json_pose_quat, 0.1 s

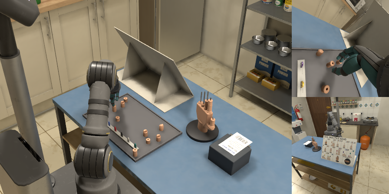R 425 404 69, 0 0 -100, 77 64 0, 29, tips 13 18 105, 20 60 106, 6 60 105. Base. Camera -356 -737 1111, 52 61 -59, 76 -65 0
{"arm": {"position": [0.425, 0.404, 0.069], "rotation": [0.001, -0.423, -0.906, 0.002], "gripper": 0.029, "thumb": [0.013, 0.018, 0.105], "index": [0.020, 0.060, 0.106], "middle": [0.006, 0.060, 0.105]}, "base": [0.000, 0.000, 0.000]}

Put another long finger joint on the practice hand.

{"arm": {"position": [0.426, 0.406, 0.067], "middle": [0.006, 0.061, 0.105]}}
